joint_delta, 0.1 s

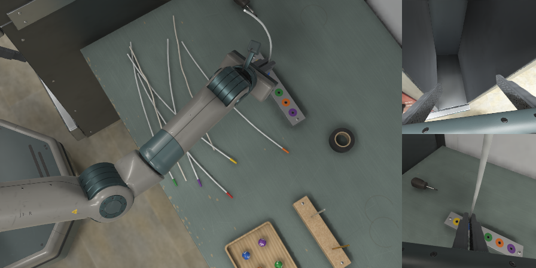R joints 58 14 -33 56 -139 61 -8, 925 -166 883, 62 28 -73, 42 -91 0, 4. L joints -29 48 -23 142 1 -55 -117, 354 246 741, 64 -24 -73, 1 -95 32, 128. Torso joints 708. Camera 548 -564 2096, 12 24 -96, 91 -42 0

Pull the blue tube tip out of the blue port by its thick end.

R511504493493512517474498
